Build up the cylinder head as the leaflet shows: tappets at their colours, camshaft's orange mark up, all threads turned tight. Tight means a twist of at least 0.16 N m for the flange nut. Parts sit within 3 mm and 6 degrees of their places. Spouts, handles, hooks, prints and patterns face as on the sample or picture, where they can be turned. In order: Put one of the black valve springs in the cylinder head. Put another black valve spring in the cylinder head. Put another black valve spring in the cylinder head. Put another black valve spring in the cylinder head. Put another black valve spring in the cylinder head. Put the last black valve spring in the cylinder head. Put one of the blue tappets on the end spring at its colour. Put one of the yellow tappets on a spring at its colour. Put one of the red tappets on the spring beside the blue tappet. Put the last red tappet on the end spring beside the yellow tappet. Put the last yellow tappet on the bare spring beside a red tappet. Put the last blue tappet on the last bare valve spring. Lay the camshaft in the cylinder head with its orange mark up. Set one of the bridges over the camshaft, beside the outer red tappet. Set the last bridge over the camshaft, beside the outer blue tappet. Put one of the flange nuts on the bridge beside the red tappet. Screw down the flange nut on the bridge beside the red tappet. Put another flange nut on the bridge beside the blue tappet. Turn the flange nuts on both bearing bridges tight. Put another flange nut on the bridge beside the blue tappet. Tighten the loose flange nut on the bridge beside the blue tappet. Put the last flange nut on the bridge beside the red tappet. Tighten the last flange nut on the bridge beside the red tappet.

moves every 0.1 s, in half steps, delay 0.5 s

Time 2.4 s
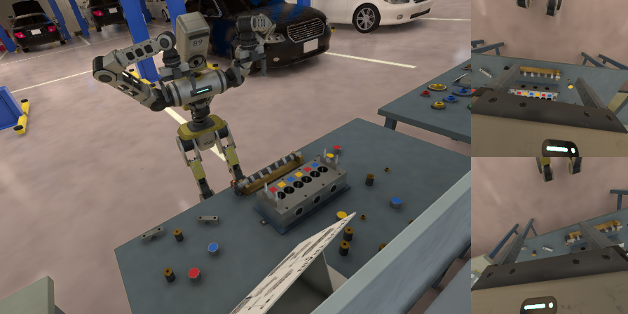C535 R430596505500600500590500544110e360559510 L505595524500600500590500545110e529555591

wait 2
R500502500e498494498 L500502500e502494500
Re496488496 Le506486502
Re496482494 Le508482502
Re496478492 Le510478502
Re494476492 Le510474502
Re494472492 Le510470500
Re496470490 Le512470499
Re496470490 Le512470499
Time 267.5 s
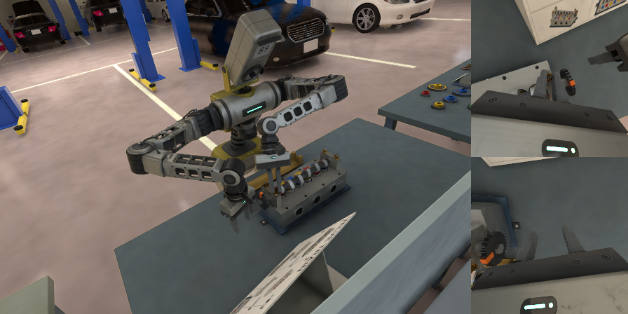C535 R482663386500600500433500425050e414603410 L513652408502586450400500495012e575594470

hold
R500490500 L500500500500500500510
R502476502 L500498500
R504452504500498500500 L500490500
R512434507 L502476502
R527428521500494500500 L514452507
R544432534500490500482 L531442521500500498528
R560452543500484500500 L558466531
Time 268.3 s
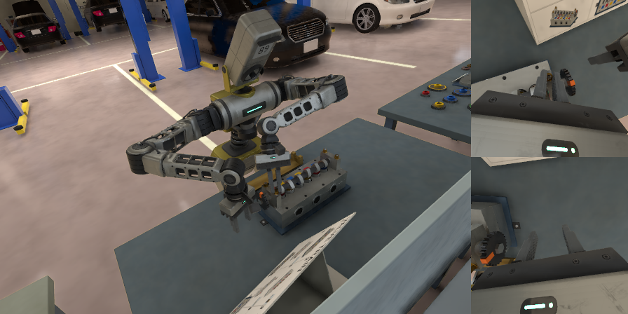C535 R483661387500600500433500425050e414603410 L513652408502586450400500495012e575594470

R571476551500482500500e557470485 L578486542502500500500
R577496556500482502500e563472485 L592496550
R577506556500482500500 L595500554
R569510551500484500500 L595502554
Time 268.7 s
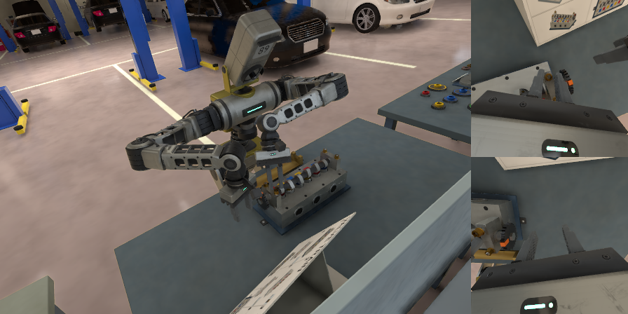C535 R487648390500600500436500423048e418598409 L515645409503586449400500495038e578590473

R554510541500486500500 L595502554
R537506528502490500500 L595500554e565512595
R523504515502494498500 L593500554e555512599
R510502506 L593500552e547516604
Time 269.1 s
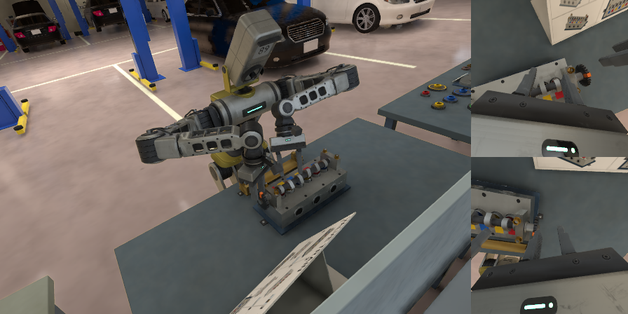C535 R502643401500600499447499415032e432592405 L532642419503586450400500495050e595590487

R502500502 L595500554
L595498554
L595500554
L595500552
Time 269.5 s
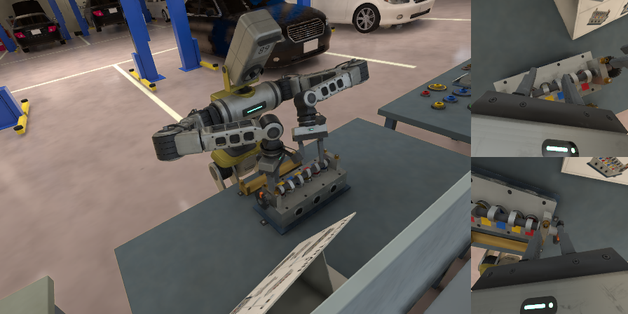C535 R513645409499600500455500411032e441591404 L553642431502586450400500495050e609593507

L595500552
L595504552
L593512552
L584530546
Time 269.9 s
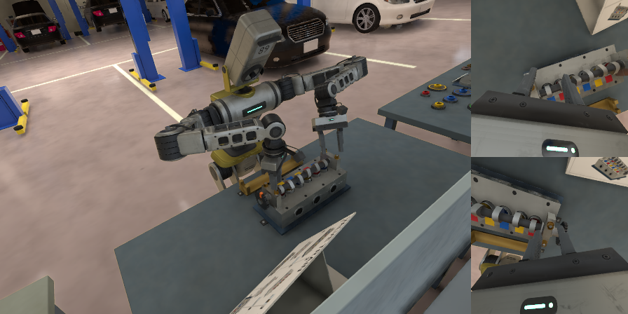C535 R513645410500600500455500411032e441591404 L574642443502587450400500495050e616600531

L572550539
L549568528
L529574517
L514560507
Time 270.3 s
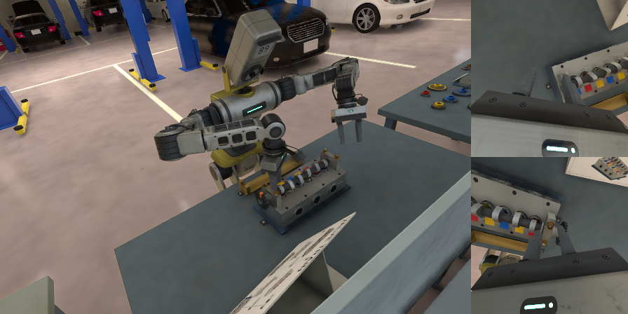C535 R513645410500600500455500411032e441591404 L594643455502587450400500495050e615607552

L506538502
L500518500
hold
hold
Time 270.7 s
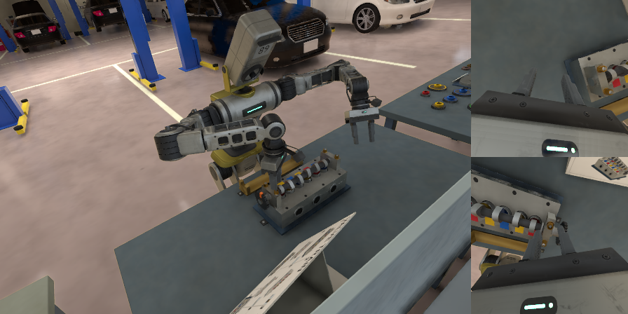C535 R513645410500600500455500411032e441591404 L607654462502587450400500495050e612612562

hold
R500508500
R500518498
R498528498500502502500
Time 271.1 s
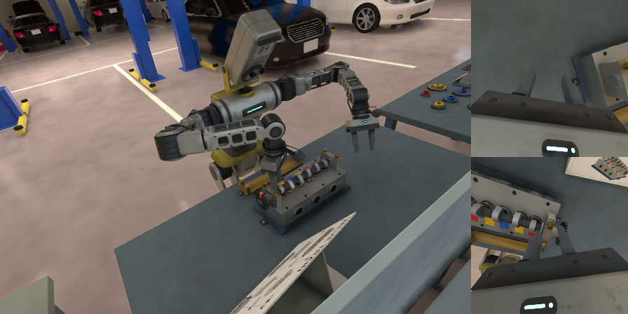C535 R513645409500600500455500411032e441591404 L609662463503587450400500495050e612613562

R498532498
R500528500
R500520500
R500512500
hold
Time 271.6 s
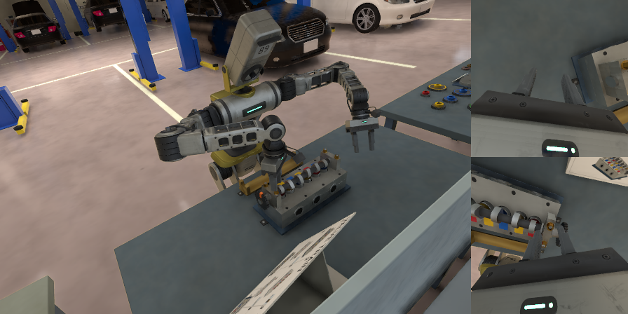C535 R513648409500600500455500411032e441593404 L609662463503587450400500495050e612613562

hold
R500498500500500498468
hold
R500500500
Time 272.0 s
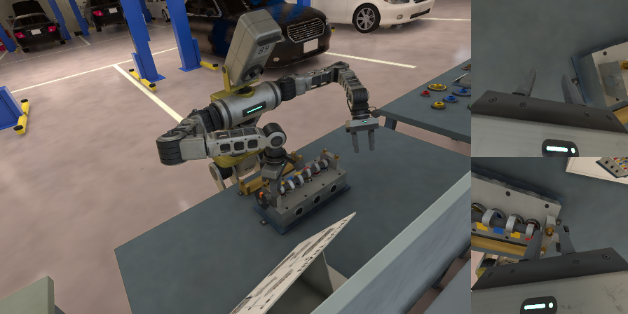C535 R513653409499600500454500411032e442595403 L609662463503587450400500495050e612613562

hold
hold
hold
R500500500500520500500
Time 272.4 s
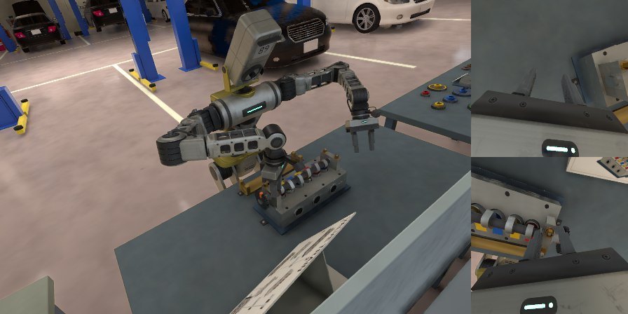C535 R513653409500600500454500411012e441595403 L609662463503587450400500495050e612613562

R500502500500542500500
R500502500500564500500e502486504
R500502500500582500500
R500502500500590500500
R500504500500592500500
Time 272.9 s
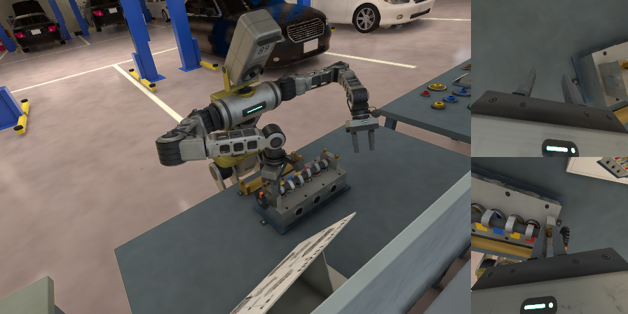C535 R513653409500600500449500414012e441595403 L609662463503587450400500495050e612613562

R500504500500592500500
R500504500500592500500
R500504500500592500500
R500504500500592500500e502486504
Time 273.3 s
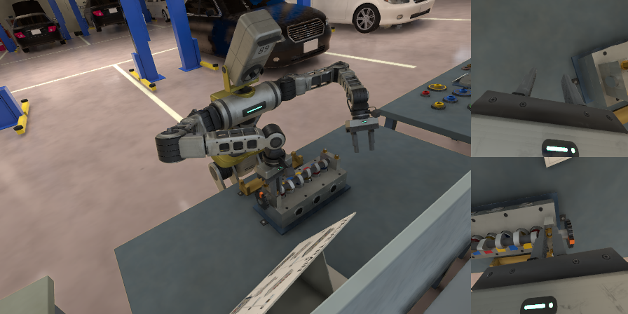C535 R513653409500600500411500455012e441593404 L609662463503587450400500495050e612613562

R500504500500592500500
R500504500500588500500
R500504500500572500500
R500504500500552500500
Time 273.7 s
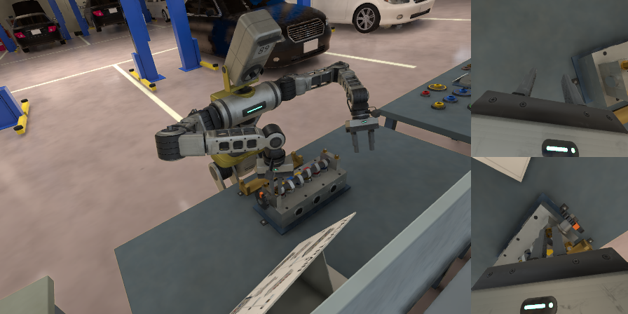C535 R513653409500600500402500522012e441591404 L609662463503587450400500495050e612613562

R500504500500528500500
R500504500500506500510
R500504500500480500500
R500504500500452500500
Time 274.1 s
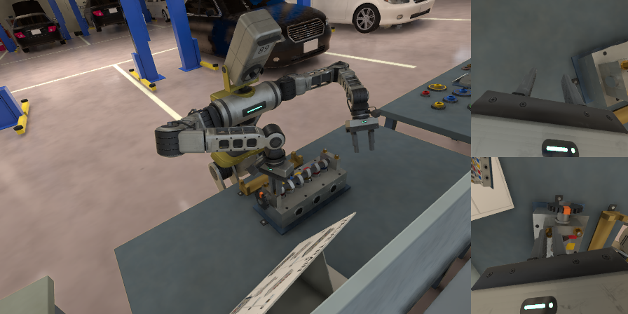C535 R513653409500600500434500575012e442588405 L609662463503587450400500495050e612613562

R502500500500424500500e502504498
R500498500500404500500
R500498500500396500500
R500498500500394500500
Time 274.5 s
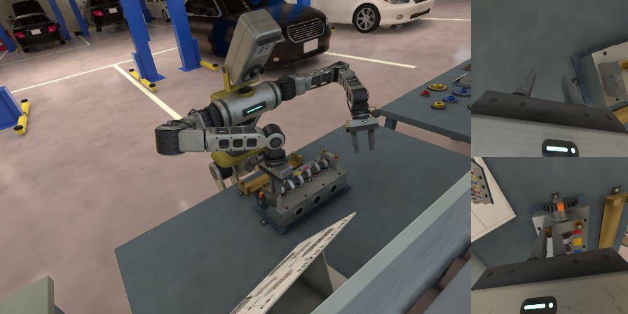C535 R513654409500600500439500579022e442589405 L609662463503587450400500495050e612613562

R500500500500392500500
R500500500500392500500e500508498
R500500500500392500500
R500498500500394500500
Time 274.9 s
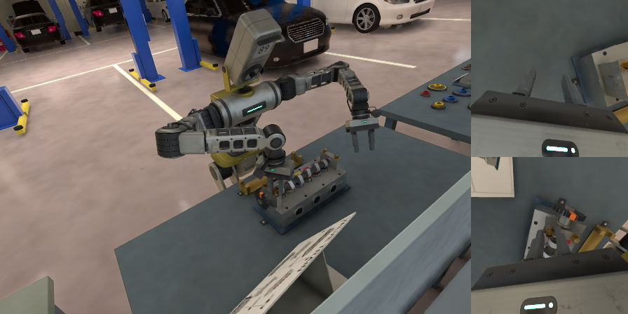C535 R513654409500600500403500525022e441591404 L609662463503587450400500495050e612612562

R500500498500394500500
R500500500500392500500
R500500500500392500500e498508498
R500500500500394500500
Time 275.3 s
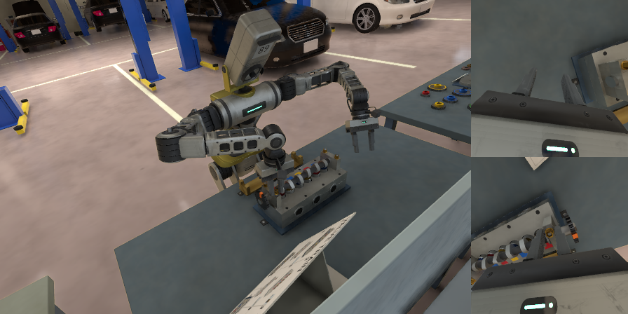C535 R513654409500600500415500447022e441593403 L609662463503587450400500495050e612612562

R500500500500394500500
R500500500500392500500
R500500500500392500500e502502500
R500500500500392500500
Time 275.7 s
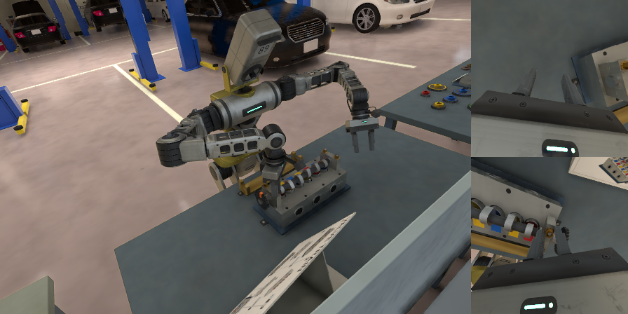C535 R513653409500600500479500402022e441596403 L609662463503587450400500495050e612613562

R500500500500392500500
R500500500500394500500
R500500500500394500500
R500500500500392502500
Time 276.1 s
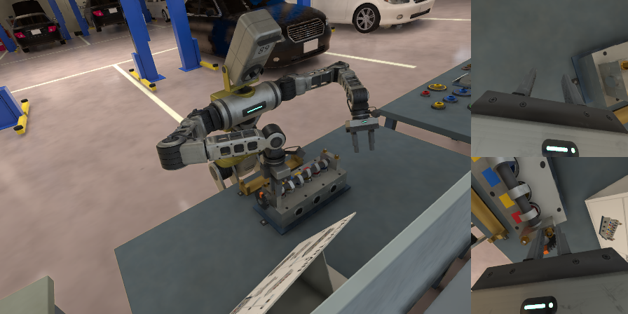C535 R513653409500600500556500417022e441598402 L609662463503587450400500495050e612613562

R500500500500392502500e504500500
R500502500500394500500
R500500500500394500500
R500500500500396500500
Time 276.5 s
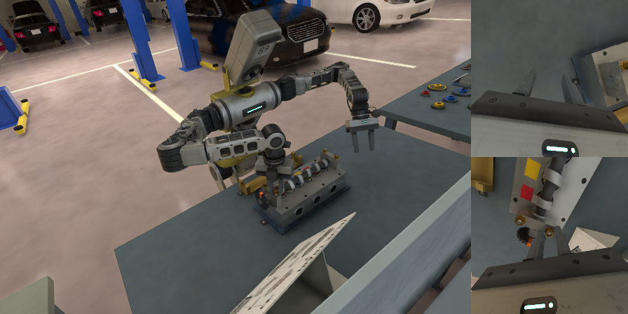C535 R513653409500600500599500483022e441600402 L609662463503587450400500495050e612613562

R500500500500414500500
R500500500500438500500
R500500500500468502500
R500500500500494502478
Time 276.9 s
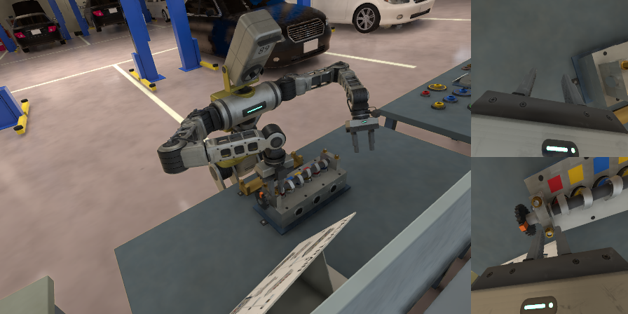C535 R513653409500600499581500559022e441601402 L609662463503587450400500495050e612613562

R500500500500522500500
R500500500500546500500e500488502
R500500500500574500500
R500500500500596498500
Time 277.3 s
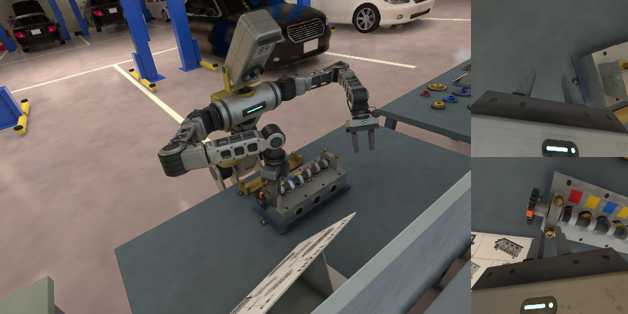C535 R513653409500600500544501590022e442603401 L609662463503587450400500495050e612613562

R500500500500606500500
R500500500500606500500
R500502500498606498500
R500502500498608500500e500488502
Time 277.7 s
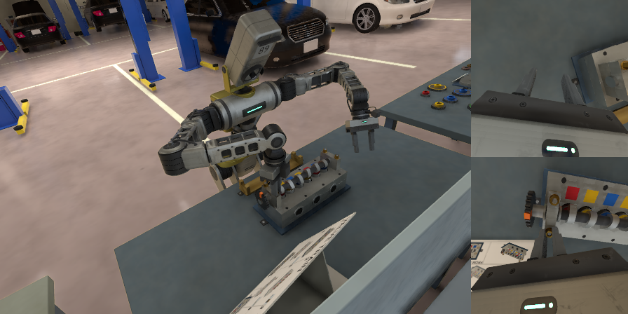C535 R513653409500600500571501570012e442601402 L609662463503587450400500495050e612613562

R500502500500608500500
R500502500500608500500
R500502500500608500500
R500504500500606500500e498490502
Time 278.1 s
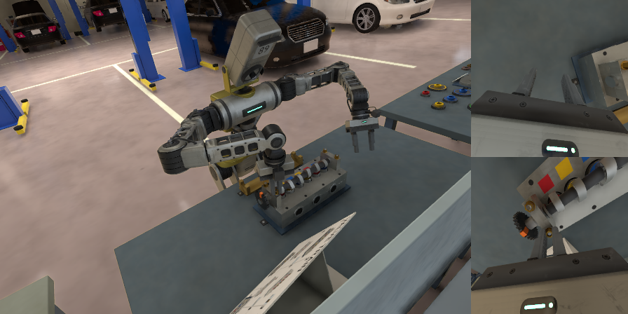C535 R513654409500600500600500499012e441601402 L609662463503587450400500495050e612613562

R500504500498606500500
R500504500498608500500
R500504500500608500500e498490502
R500504500500608500500
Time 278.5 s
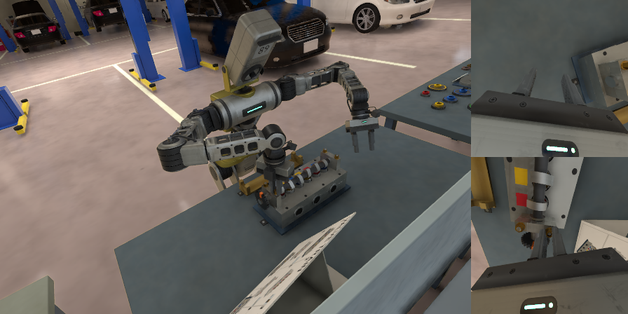C535 R513654409500600500568500427012e441599402 L609662463503587450400500495050e612613562

R500504500498608500500
R500504500500606500500
R500504500500606500500e502486504
R500504500498608500500
